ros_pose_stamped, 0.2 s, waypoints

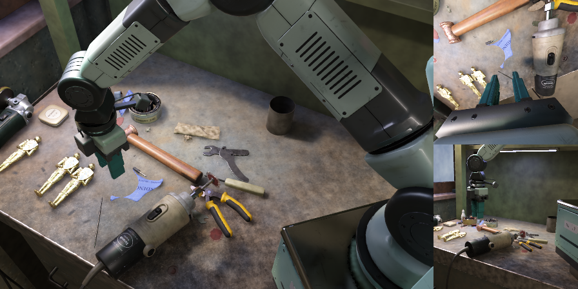R 373 368 129, 0 -1 -100, -88 -47 1, 30. Camera -171 320 802, 61 -19 -77, -28 -96 2
pose: {position: {x: 0.3730, y: 0.3683, z: 0.1289}, orientation: {x: 0.858, y: -0.514, z: 0.001, w: 0.004}}
gripper: {position: 0.0302}

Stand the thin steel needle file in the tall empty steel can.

pose: {position: {x: 0.3727, y: 0.3885, z: 0.1069}, orientation: {x: 0.926, y: -0.378, z: 0.001, w: 0.003}}
